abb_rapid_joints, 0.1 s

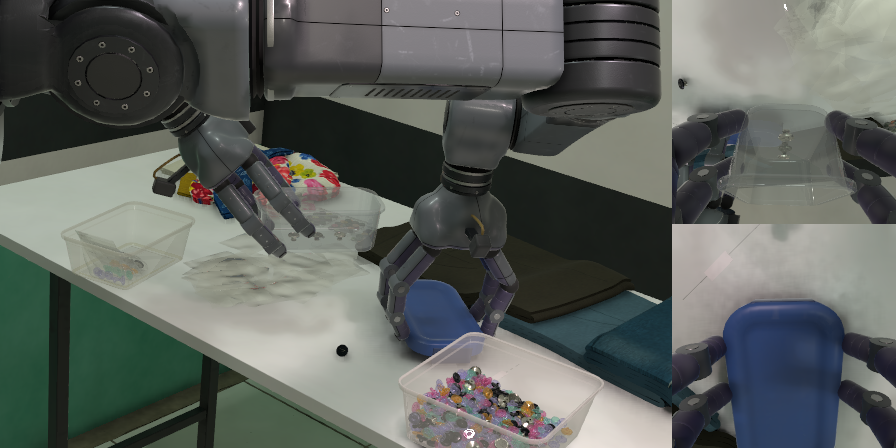R joints 19 95 -43 87 -82 63 74, 495 -598 37, 6 1 -100, -14 99 1, 91, tips 22 -55 176, 22 55 176, -22 55 176, -22 -55 176. L joints 82 -4 -102 79 82 -35 -86, 584 -399 114, 10 -67 -73, 99 14 0, 60, tips 23 41 175, 22 -38 175, -22 -44 175, -22 47 176. Torso joints 542. Camera -743 -306 626, 93 -11 -36, -8 -99 10
T_ROB_R: MoveAbsJ [18.6,95.1,-43.1,86.6,-81.9,62.8,73.8], vmax, fine, tool0;
T_ROB_R: g_MoveTo 90.8;
T_ROB_R: Set_thumb [22.2,-54.6,175.8];
T_ROB_R: Set_index [22.1,55.4,176.1];
T_ROB_R: Set_middle [-22.1,55.3,176.0];
T_ROB_R: Set_ring [-22.1,-54.8,176.1];
T_ROB_L: MoveAbsJ [82.3,-3.5,-101.7,79.2,81.6,-34.6,-86.2], vmax, fine, tool0;
T_ROB_L: g_MoveTo 60.3;
T_ROB_L: Set_thumb [22.7,41.4,175.1];
T_ROB_L: Set_index [22.1,-38.1,175.1];
T_ROB_L: Set_middle [-22.1,-43.7,175.4];
T_ROB_L: Set_ring [-22.1,47.4,175.6];
Set_torso [542.2];

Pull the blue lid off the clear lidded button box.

T_ROB_R: MoveAbsJ [18.2,94.3,-43.3,86.3,-82.6,62.0,73.9], vmax, fine, tool0;
T_ROB_R: g_MoveTo 75.9;
T_ROB_R: Set_thumb [22.1,-29.2,172.6];
T_ROB_R: Set_index [22.1,17.9,170.2];
T_ROB_R: Set_middle [-22.1,18.4,170.1];
T_ROB_R: Set_ring [-22.1,-17.7,170.1];
T_ROB_L: MoveAbsJ [82.3,-3.4,-101.7,79.2,81.6,-34.6,-86.2], vmax, fine, tool0;
T_ROB_L: g_MoveTo 45.7;
T_ROB_L: Set_thumb [21.8,17.4,169.1];
T_ROB_L: Set_index [22.1,1.0,161.6];
T_ROB_L: Set_middle [-22.1,-1.6,161.7];
T_ROB_L: Set_ring [-22.1,3.1,162.7];
